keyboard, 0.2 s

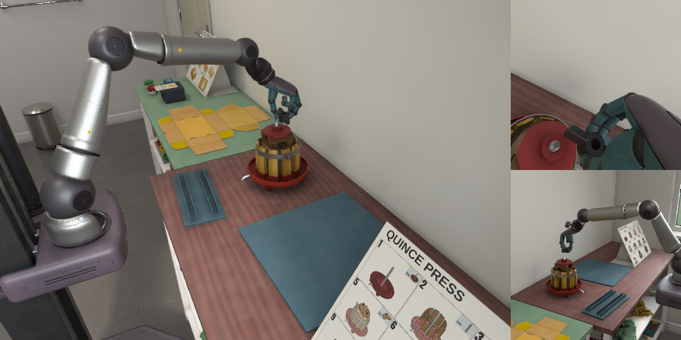R 65 479 1087, 0 100 -1, 97 0 23, 25, tips 15 26 124, 24 65 125, 6 66 125, -10 43 56, -22 42 51. Base. Camera 736, -3 53 85, 100 5 0

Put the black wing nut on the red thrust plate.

> a10 f6 w17 q4 x15
